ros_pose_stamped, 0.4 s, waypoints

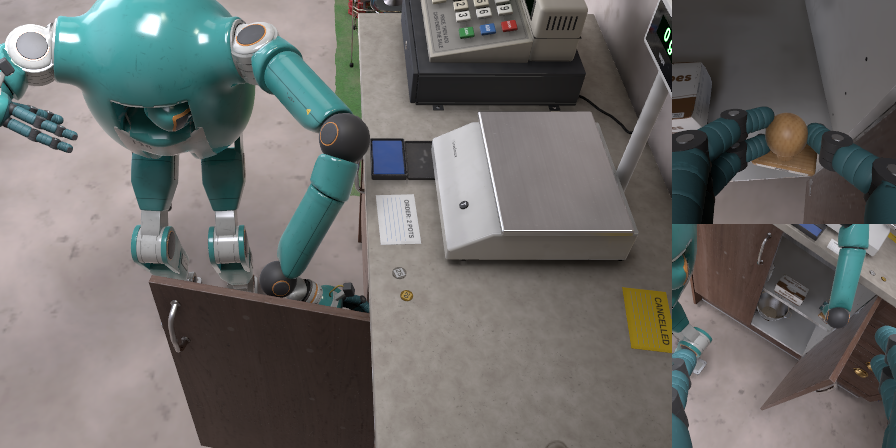R 391 -92 1095, -15 79 -59, 81 44 38, 126, tips 0 -75 146, 12 74 147, -12 74 147. L 537 464 682, 7 77 -63, 100 -10 -2, 22, tips 0 23 145, 12 -15 146, -12 -16 146. Camera 1349 385 1945, -66 1 -76, 0 100 1
right_pose: {position: {x: 0.3915, y: -0.0920, z: 1.0952}, orientation: {x: -0.384, y: -0.805, z: -0.364, w: 0.269}}
right_gripper: {position: 0.1261}
right_thumb: {thumb_x: 0.0000, thumb_y: -0.0749, thumb_z: 0.1456}
right_index: {index_x: 0.0115, index_y: 0.0736, index_z: 0.1467}
right_middle: {middle_x: -0.0115, middle_y: 0.0736, middle_z: 0.1467}
left_pose: {position: {x: 0.5371, y: 0.4639, z: 0.6817}, orientation: {x: -0.671, y: -0.604, z: -0.314, w: 0.294}}
left_gripper: {position: 0.0217}
left_thumb: {thumb_x: 0.0000, thumb_y: 0.0232, thumb_z: 0.1447}
left_index: {index_x: 0.0115, index_y: -0.0150, index_z: 0.1462}
left_middle: {middle_x: -0.0115, middle_y: -0.0161, middle_z: 0.1465}

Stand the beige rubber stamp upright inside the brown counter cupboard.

right_pose: {position: {x: 0.3915, y: -0.0921, z: 1.0951}, orientation: {x: -0.384, y: -0.805, z: -0.364, w: 0.270}}
left_pose: {position: {x: 0.5386, y: 0.4810, z: 0.6515}, orientation: {x: -0.668, y: -0.583, z: -0.332, w: 0.321}}
left_gripper: {position: 0.0072}
left_thumb: {thumb_x: 0.0000, thumb_y: 0.0063, thumb_z: 0.1388}
left_index: {index_x: 0.0115, index_y: -0.0038, index_z: 0.1420}
left_middle: {middle_x: -0.0115, middle_y: -0.0030, middle_z: 0.1415}
